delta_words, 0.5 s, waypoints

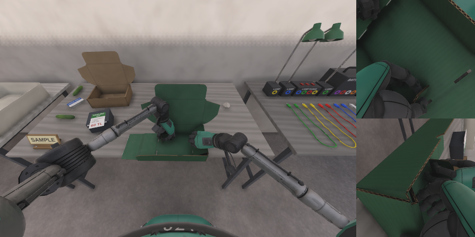R 117 539 361, 9 74 67, -99 12 0, 52, tips 19 21 124, 21 92 125, 4 83 125, -12 82 121, -27 83 109. L -98 552 399, -55 83 10, -83 -56 5, 22, tips 24 -47 121, 24 -67 124, 6 -101 125, -12 -106 122, -28 -103 103. Base. Head 0 43. Camera 1377, 0 72 69, 100 0 0

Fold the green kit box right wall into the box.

R left 3 down 8 away 7 tipaway 4 tipright 1 close 18t500515497i499492501m500497500r500501500l500501500 L left 5 down 12 near 4 tipnear 2 cw 1 tipleft 5 close 14t498474485i497525491m496494500r499499500l500500500 B500500500
